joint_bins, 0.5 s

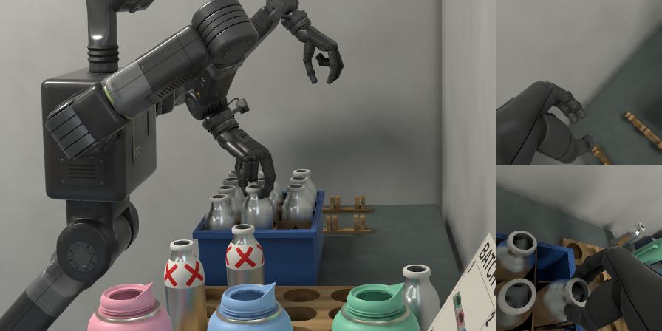R joints 125 0 -110 126 -93 91 -29, 324 -3 968, 3 -2 -100, 87 -50 3, 30, tips 15 22 124, 23 68 126, 6 67 125, -10 42 56, -22 42 51. L joints 86 75 -43 94 89 -93 3, 450 441 1153, 0 0 -100, -96 26 0, 26, tips 15 -27 124, 21 -68 126, 4 -67 125, -9 -33 67, -20 -33 62. Torso joints 273. Base. Camera 550 -1673 1384, -14 97 -21, 99 13 -5

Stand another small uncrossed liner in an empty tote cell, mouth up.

123 124 121 128 121 125 134 40 128 128 128 128 128 128 128 128 128 128 128 128 128 128 128 128 128 128 128 128 128 128 67 128 128 128 128 128 128 128 128 128 128 128 128 128 128 128 128 128 128 128
